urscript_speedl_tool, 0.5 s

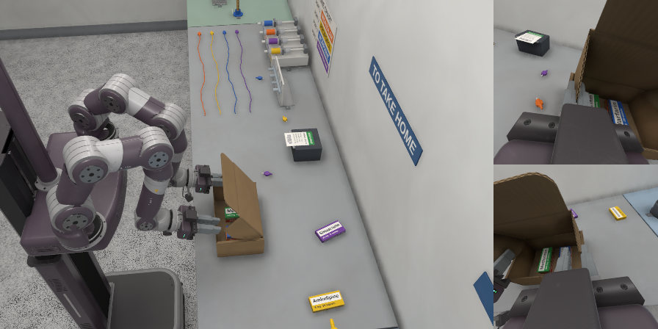R -96 1158 772, 90 42 15, 15 2 -99, 22. L -61 1208 997, 95 27 13, 15 -4 -99, 6. Base. Camera 2186, 0 75 66, 100 0 0

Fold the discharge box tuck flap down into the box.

speedl(in_tool([0.194, -0.005, -0.044, 0.64, -0.43, -0.38]), a=5) # right
rq_move(123) # right
speedl(in_tool([0.001, -0.004, -0.001, -0.06, 0.00, 0.07]), a=5) # left
rq_move(244) # left
set_base([0.000, 0.000, 0.000])
